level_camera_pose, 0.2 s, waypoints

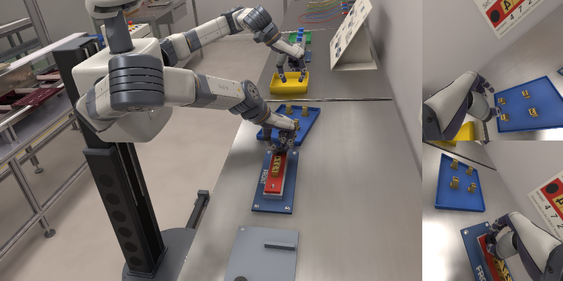R 119 557 859, 1 100 -2, 92 0 39, 18, tips 12 30 124, 24 62 125, 7 65 126, -10 43 56, -22 42 51. L 208 451 1104, 0 100 0, -96 0 28, 22, tips 15 -21 124, 15 -73 125, 6 -43 74, -10 -40 66, -21 -39 60. Base. Camera 612, -7 51 86, 99 14 0
R530639465501600498592500539018t500500500i500500500m500500500r500500500l500500500 L552613526500600500404500528022t500500500i500500500m500500500r500500500l500500500 B500500500

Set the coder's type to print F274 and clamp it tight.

R530639464502600498599499515003t507532486i497483494m499482492l501500500 L552613526500600500404500527022t500501500l499500499
